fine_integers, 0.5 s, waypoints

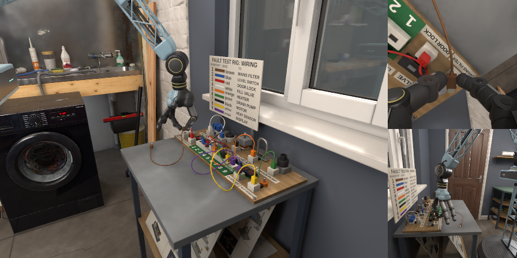R 735 203 81, 9 9 -99, -73 69 0, 11, tips 0 -19 176, 30 106 171, 0 15 178, -30 106 171. Base. Camera 354 -707 447, 40 84 -36, 90 -44 -2
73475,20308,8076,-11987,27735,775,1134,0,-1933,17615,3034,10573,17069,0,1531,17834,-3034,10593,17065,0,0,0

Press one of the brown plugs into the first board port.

73985,21625,7399,-11892,27653,781,0,0,-1466,17401,3034,10538,17088,0,971,17598,-3034,10585,17073,24,1,8
